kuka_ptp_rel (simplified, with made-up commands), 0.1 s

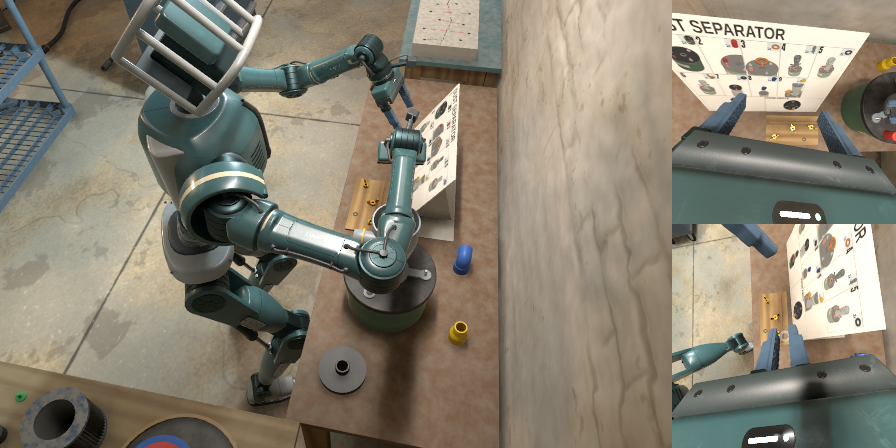R joints 84 41 -81 106 -89 61 -6, 483 -41 314, 20 55 -81, 94 -34 0, 14. L joints 55 26 -35 100 -127 96 9, 556 119 319, 42 -31 -85, -60 -80 0, 100. Torso joints 417. Base. Camera 93 -871 1198, 16 60 -78, 96 -27 -1

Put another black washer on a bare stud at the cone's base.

R: PTP_REL {A1 0.00, A2 -0.05, A3 -0.01, A4 -0.05, A5 -0.01, A6 0.01, A7 0.01}
R: GRIP(12.2)
SET_base({forward 1.9, left -9.3, turn_left 0.96})
